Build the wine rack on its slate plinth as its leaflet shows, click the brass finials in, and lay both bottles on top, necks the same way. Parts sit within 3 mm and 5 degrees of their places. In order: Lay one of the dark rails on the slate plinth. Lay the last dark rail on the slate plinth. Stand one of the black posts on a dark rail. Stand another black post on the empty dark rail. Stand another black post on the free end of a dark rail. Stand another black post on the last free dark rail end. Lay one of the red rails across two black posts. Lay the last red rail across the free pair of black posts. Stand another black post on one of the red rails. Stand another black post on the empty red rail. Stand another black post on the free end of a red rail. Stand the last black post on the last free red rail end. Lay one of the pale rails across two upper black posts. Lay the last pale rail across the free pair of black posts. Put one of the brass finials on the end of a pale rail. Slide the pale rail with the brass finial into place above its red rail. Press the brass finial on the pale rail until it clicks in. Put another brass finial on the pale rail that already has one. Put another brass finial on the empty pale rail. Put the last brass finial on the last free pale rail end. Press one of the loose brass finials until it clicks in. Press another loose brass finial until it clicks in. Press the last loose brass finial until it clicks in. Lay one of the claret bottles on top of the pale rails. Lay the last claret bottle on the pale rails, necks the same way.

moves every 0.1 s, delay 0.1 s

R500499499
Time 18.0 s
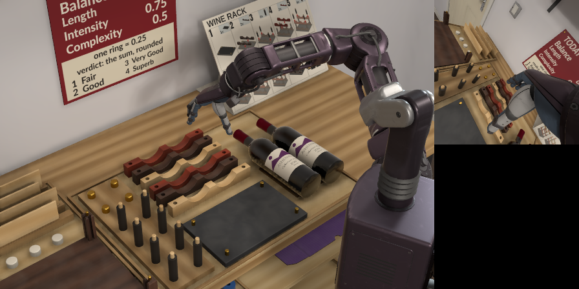C538 R494730564500600500411500545080t513490603i518589604m503590605r489590602l476588586e578687577

B504503494
B514510479
R499500498 B527519460
B537525447
B540527444
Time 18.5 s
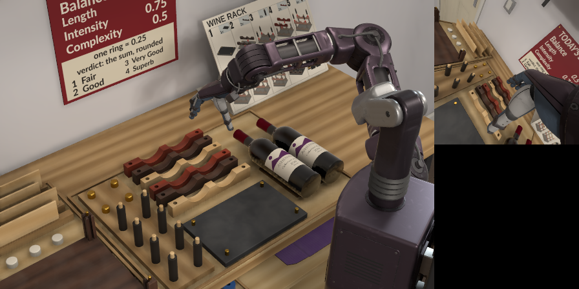C538 R493730571500600500416500554080t513490603i518589604m503590605r489590602l476588586e578687576

B535523450
B522515467
hold
hold
hold
